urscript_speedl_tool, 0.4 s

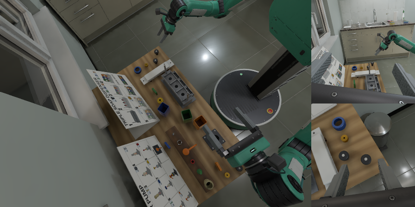R -111 804 705, -59 79 -18, -25 3 97, 52. L 118 493 100, -50 7 86, 85 26 47, 110. Camera 958, -16 94 31, 99 17 0

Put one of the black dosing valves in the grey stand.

speedl(in_tool([-0.045, -0.004, 0.143, -0.32, -0.33, 0.29]), a=5) # right
rq_move(133) # right
speedl(in_tool([-0.001, 0.000, -0.001, 0.00, 0.00, 0.00]), a=5) # left
rq_move(0) # left
